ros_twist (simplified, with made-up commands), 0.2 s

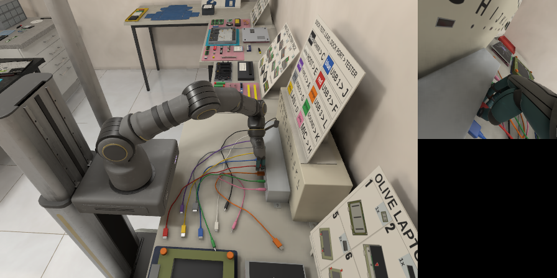R 490 153 45, 6 -3 -100, -1 -100 3, 10, tips 11 27 104, 18 50 105, 2 50 105. Base. Camera 385 -504 776, -10 74 -67, 100 8 -5

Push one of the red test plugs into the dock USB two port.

twist: {linear: {x: -0.007, y: 0.001, z: -0.001}, angular: {x: 0.00, y: 0.00, z: 0.00}}
gripper: {position: 0.000}
thumb: {thumb_x: 0.000, thumb_y: 0.000, thumb_z: 0.000}
index: {index_x: 0.000, index_y: 0.000, index_z: 0.000}
middle: {middle_x: 0.000, middle_y: 0.000, middle_z: 0.000}
cmd_vel: {linear: {x: 0.000, y: 0.000}, angular: {z: 0.00}}
